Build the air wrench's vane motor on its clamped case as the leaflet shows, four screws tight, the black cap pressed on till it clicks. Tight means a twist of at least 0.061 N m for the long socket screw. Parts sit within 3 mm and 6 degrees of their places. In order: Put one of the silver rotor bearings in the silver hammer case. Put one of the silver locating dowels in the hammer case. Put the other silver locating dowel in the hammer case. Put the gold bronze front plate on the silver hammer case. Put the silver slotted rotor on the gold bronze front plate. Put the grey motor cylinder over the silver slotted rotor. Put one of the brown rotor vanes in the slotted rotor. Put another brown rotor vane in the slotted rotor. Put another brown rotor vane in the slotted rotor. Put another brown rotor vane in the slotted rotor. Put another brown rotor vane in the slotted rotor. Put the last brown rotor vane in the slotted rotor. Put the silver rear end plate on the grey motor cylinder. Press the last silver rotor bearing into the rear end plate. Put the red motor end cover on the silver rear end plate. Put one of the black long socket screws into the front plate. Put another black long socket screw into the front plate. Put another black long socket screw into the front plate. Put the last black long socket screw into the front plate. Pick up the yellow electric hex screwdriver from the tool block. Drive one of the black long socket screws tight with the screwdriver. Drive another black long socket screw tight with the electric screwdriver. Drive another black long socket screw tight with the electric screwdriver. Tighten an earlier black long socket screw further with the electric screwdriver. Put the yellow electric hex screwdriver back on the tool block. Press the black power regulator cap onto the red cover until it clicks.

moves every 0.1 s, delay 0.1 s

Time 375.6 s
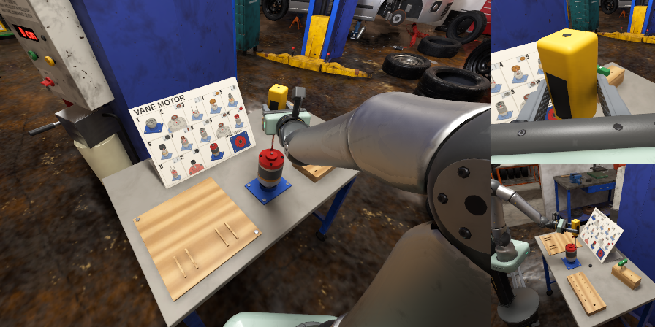C545 R520586396487517598599500513055e536522267 E502545

hold
hold
hold
hold
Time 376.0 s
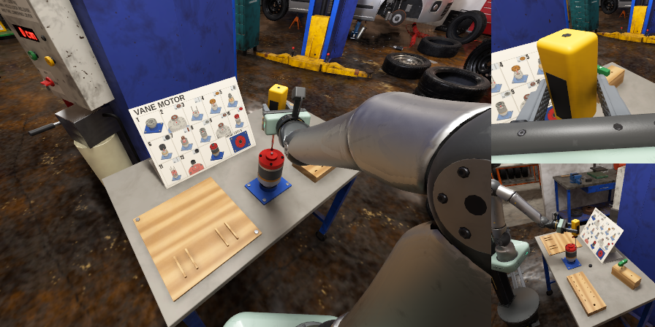C545 R520586396487517598599500513055e536522267 E502545

hold
hold
hold
hold
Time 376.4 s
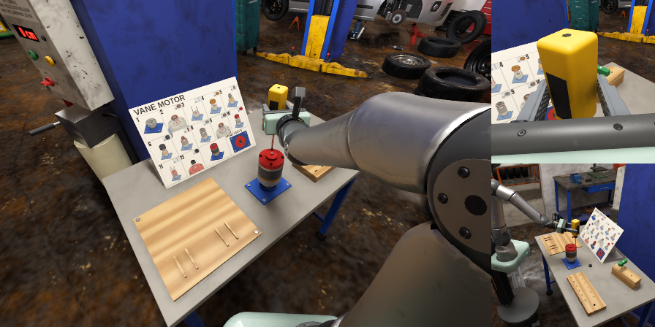C545 R520586396487517598599500513055e536522267 E502545

R500495500
R501488503
R505482518500501500500
R510484536500502500500
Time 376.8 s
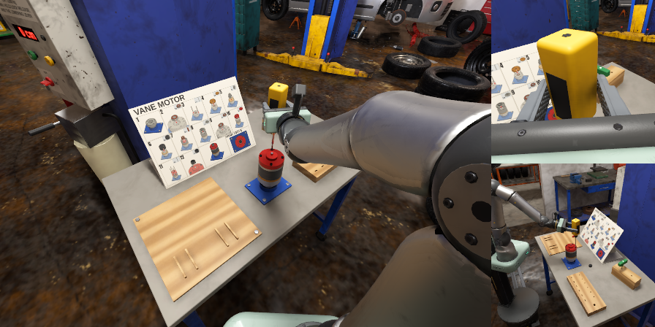C545 R521583397487517598599500513055e536522267 E502545

R513493551
R515500556501502500500
R516503559
R515503559501502500500
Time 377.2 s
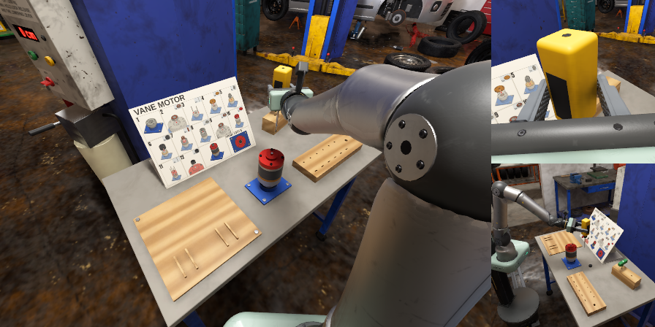C545 R526581417489518598599501511055e535525281 E502545

R516503559500502500500
R516504559500502500500
R517503559
R515503559501501500500
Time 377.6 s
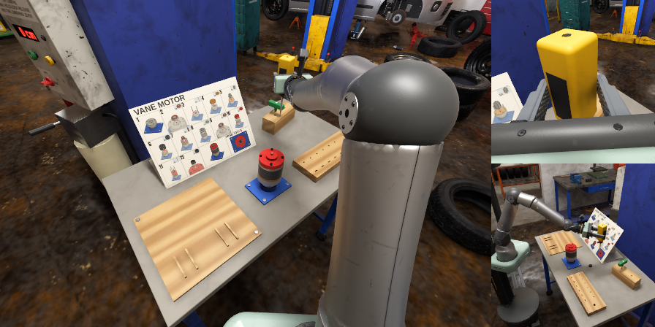C545 R534583447492518598600500508055e538537309 E502545

R516503559501502500500
R515503558501502500500
R514503556
R513505554501501500500
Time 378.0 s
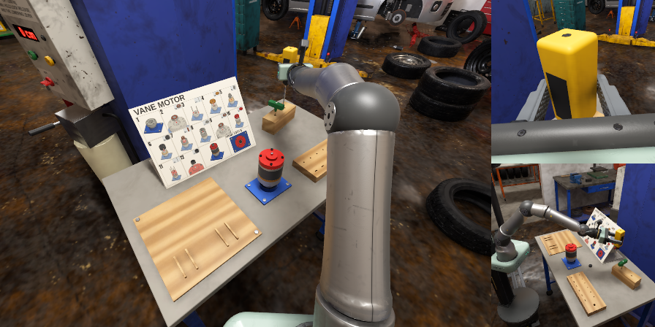C545 R540585473495518598600500506055e545556330 E502545

R513511545501502500500
R510518535501502500500
R507521530
R507530522501502500500
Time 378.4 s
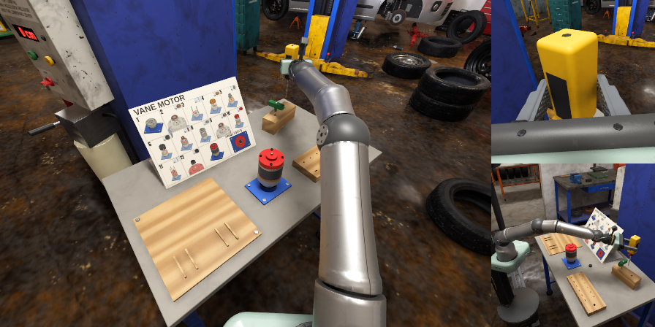C545 R545590490497518598600500503055e548576342 E502545

R507538512
R501528505
R500516502
R500505499
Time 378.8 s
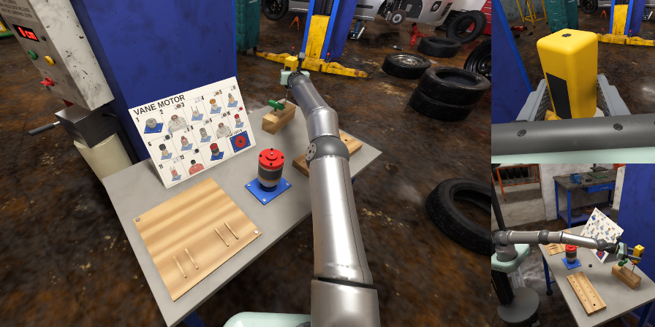C545 R547605497499518598600500501055e547594348 E502545

R500501499
hold
hold
R500501500
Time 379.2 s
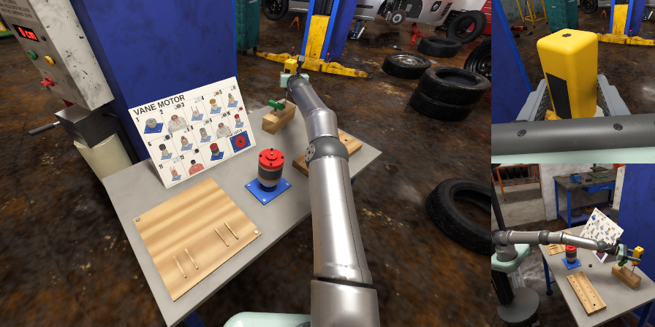C545 R547606497499518598600500501055e547594348 E502545

R499503500
R499506500500500501500
R500507499
hold
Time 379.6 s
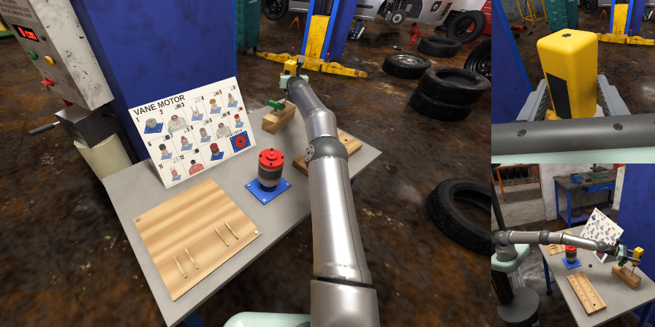C545 R547608497498518598600501501055e547594348 E502545

hold
R500499500
hold
R500501500
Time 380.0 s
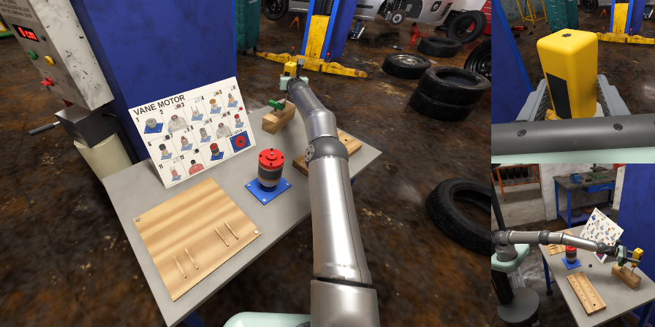C545 R547609497498518598600501501055e547594348 E502545

R500509500
R500519500
R500525500
R500525499
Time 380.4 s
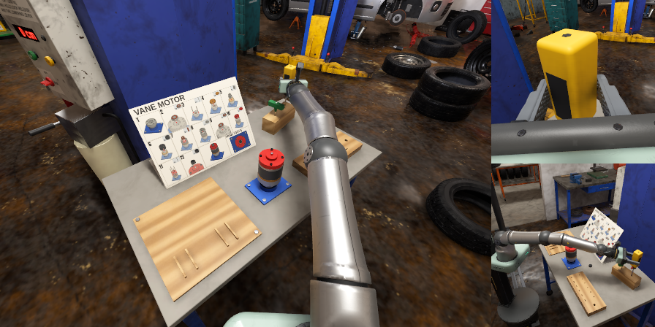C545 R547615497498518598600501501055e547596349 E502545

R500520499
R500514499500501500516
R500507499
R499502500
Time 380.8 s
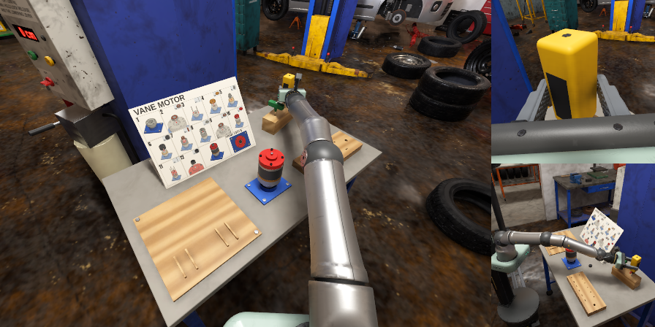C545 R547623496499517599600501501070e545597349 E502545

hold
hold
hold
R499499490500499500500
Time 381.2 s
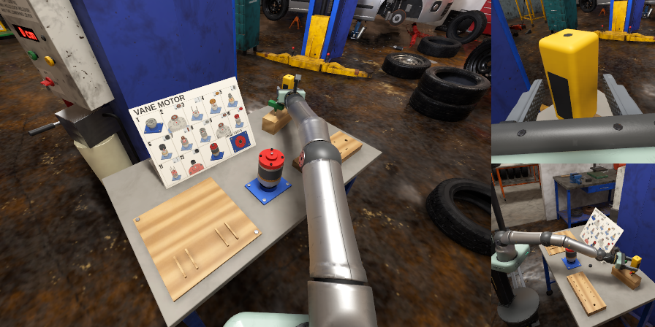C545 R547623497499517598600501501071e545598350 E502545

R500497480e491458490
R502494477e488459488
R501497480e492469489
R501497488499501500500e497482493
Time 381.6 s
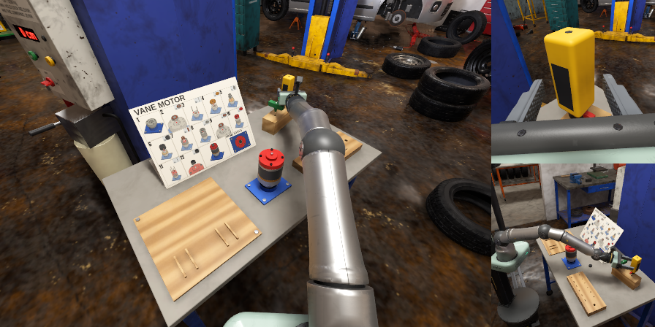C545 R547622488498517599600501502071e541581345 E502545

R499495496498500500500e501492497
R497493498494498498500e511491495
R497486495489496496500e525487492
R497483492486495496500
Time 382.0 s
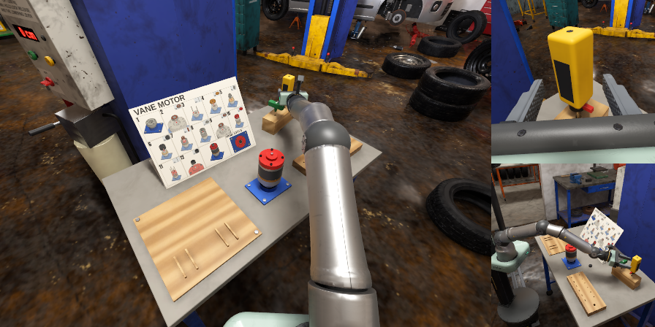C545 R546619486497524597600499503071e546576342 E502545

R493494480480493494500
R486507464474490491468e533485485
R480520452472489491500e519482485
R475532447472489492500
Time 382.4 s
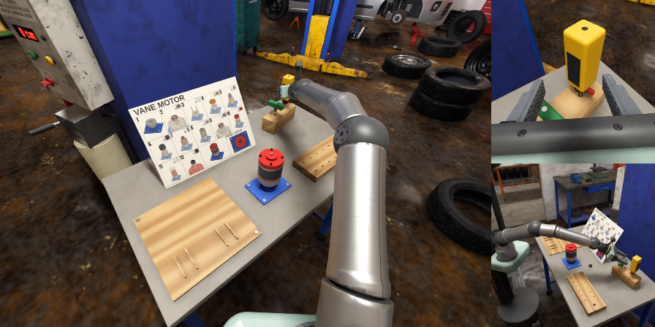C545 R542618474491554584598492516042e559569336 E502545

R477538445472489492500
R478539444471489491500
R478538444472490491500
R478538443472490492500
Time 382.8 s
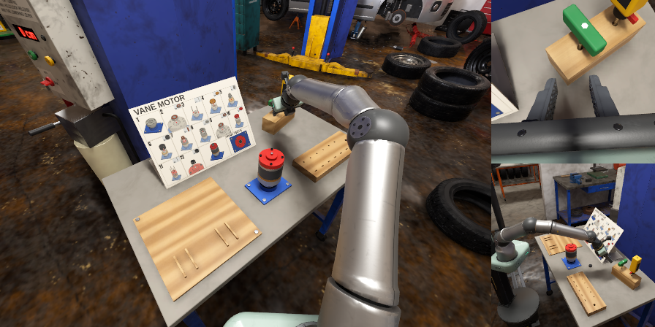C545 R532634450489585552593490535039e558565333 E502545

R479536443471490492500
R480535444471490491500
R484534456476492492500e488516513
R491531473482494495500e491522515
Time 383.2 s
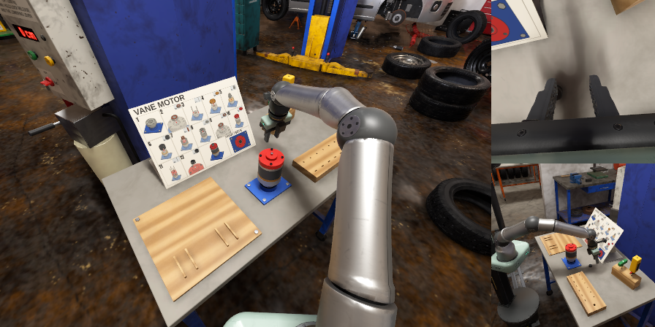C545 R524649426497599513585496552039e554568337 E502545

R497521487489496497500
R498508495
hold
hold
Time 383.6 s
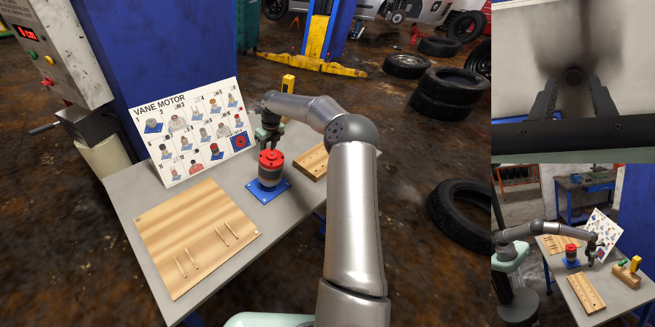C545 R522656421500600500583500556039e552572339 E502545

hold
hold
R500509500
R501517500
R500517500
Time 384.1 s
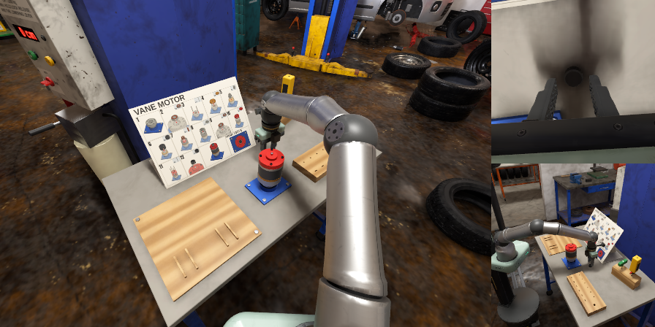C545 R522659421500600500583500556039e552574340 E502545

R500512500
R500507500
hold
hold
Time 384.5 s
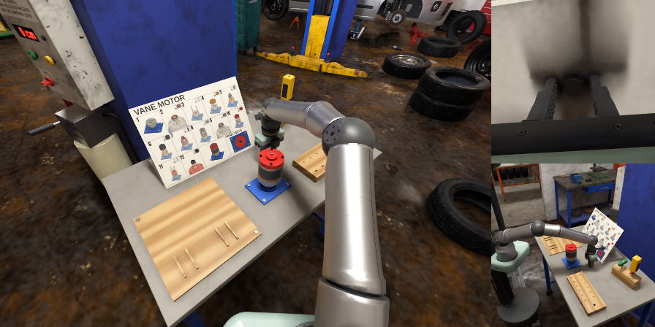C545 R522664421500600500583500556039e552575341 E502545

R500499500500500500461
hold
R500500500
hold
